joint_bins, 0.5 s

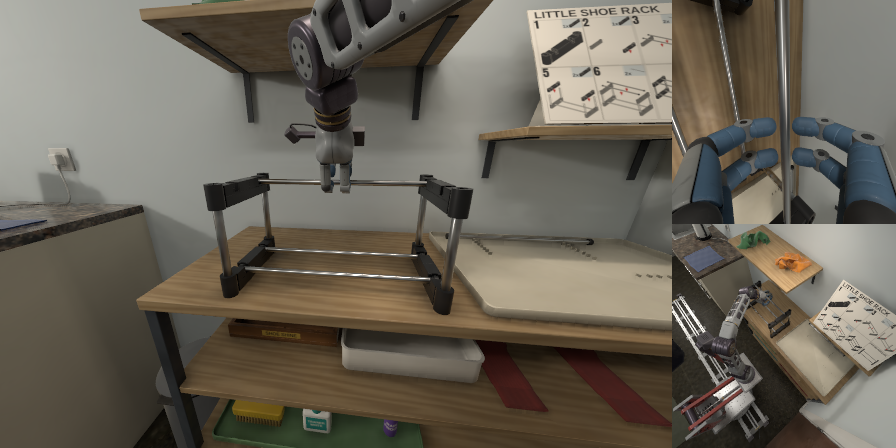R joints -35 4 86 -26 58 42, 833 255 205, 65 0 -76, 76 0 65, 15, tips 18 -15 130, 18 16 130, -18 16 130, -18 -14 130. Torso joints 95. Base. Head 7 18. Camera 327 201 271, 94 11 -31, 12 -99 0

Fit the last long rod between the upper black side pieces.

154 106 129 148 138 91 40 128 128 128 128 127 128 128 127 128 128 127 129 128 128 128 128 128 128
